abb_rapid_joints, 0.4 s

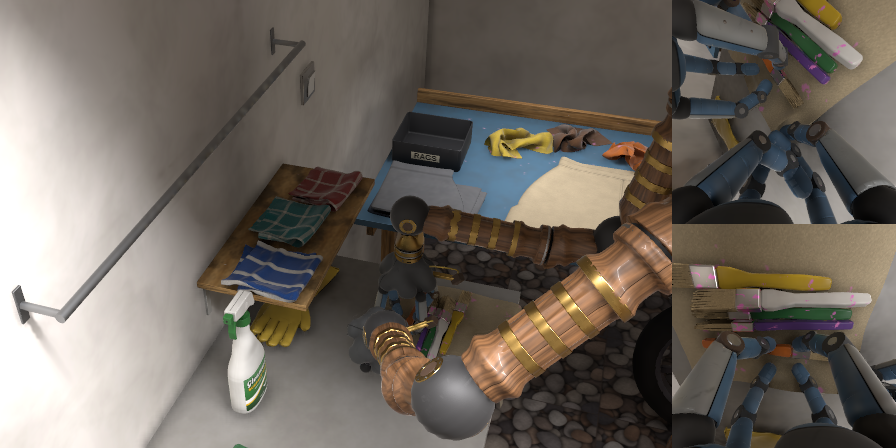R joints -36 8 29 91 -4 -98 -37, 587 -142 938, 0 0 -100, 71 70 0, 41, tips 0 -30 179, 30 0 179, 0 31 179, -30 0 179. L joints 41 57 -122 88 57 -21 55, 626 -29 950, 24 -61 -75, -95 2 -32, 0, tips 0 5 175, -25 0 113, -1 -12 179, 15 0 152. Torso joints 665. Base. Camera 279 1205 2206, 27 -76 -59, -95 -32 -1
T_ROB_R: MoveAbsJ [-36.3,8.2,28.8,90.9,-3.9,-98.0,-37.4], vmax, fine, tool0;
T_ROB_R: g_MoveTo 41.0;
T_ROB_R: Set_thumb [0.0,-29.9,179.2];
T_ROB_R: Set_index [30.0,0.0,179.0];
T_ROB_R: Set_middle [-0.3,30.7,178.8];
T_ROB_R: Set_ring [-30.2,-0.1,178.7];
T_ROB_L: MoveAbsJ [40.8,56.9,-122.0,87.5,57.3,-21.0,55.3], vmax, fine, tool0;
T_ROB_L: g_MoveTo 0.0;
T_ROB_L: Set_thumb [0.0,4.7,174.9];
T_ROB_L: Set_index [-25.3,0.0,113.1];
T_ROB_L: Set_middle [-0.6,-11.8,178.6];
T_ROB_L: Set_ring [14.8,-0.1,151.7];
Set_torso [664.9];
Set_base [0.0,0.0,0.0];

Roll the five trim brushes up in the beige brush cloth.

T_ROB_R: MoveAbsJ [-36.4,8.1,28.8,90.9,-3.9,-97.9,-36.8], vmax, fine, tool0;
T_ROB_R: g_MoveTo 41.8;
T_ROB_R: Set_thumb [0.0,-30.1,179.4];
T_ROB_R: Set_index [30.1,0.0,178.9];
T_ROB_R: Set_middle [-0.4,30.6,178.8];
T_ROB_R: Set_ring [-29.9,-0.1,178.8];
T_ROB_L: MoveAbsJ [40.8,56.9,-122.0,87.5,57.2,-21.1,55.3], vmax, fine, tool0;
T_ROB_L: Set_thumb [0.0,3.0,173.3];
T_ROB_L: Set_index [-26.3,0.0,113.4];
T_ROB_L: Set_middle [0.4,-3.3,173.7];
T_ROB_L: Set_ring [17.5,-0.1,149.8];
Set_base [0.1,0.0,0.0];
